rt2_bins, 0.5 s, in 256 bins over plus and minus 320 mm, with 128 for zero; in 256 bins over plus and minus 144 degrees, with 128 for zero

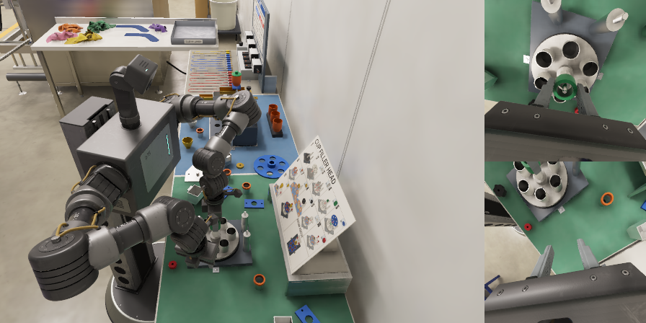R 410 -296 1018, 1 26 -97, 100 -4 0, 46. L 372 -77 927, 0 0 -100, 34 -94 0, 41. Base. Camera 648 -809 1869, -19 75 -64, 96 27 3

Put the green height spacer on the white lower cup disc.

0 128 128 128 128 128 128 148 128 128 124 128 128 128 183 128 128 128
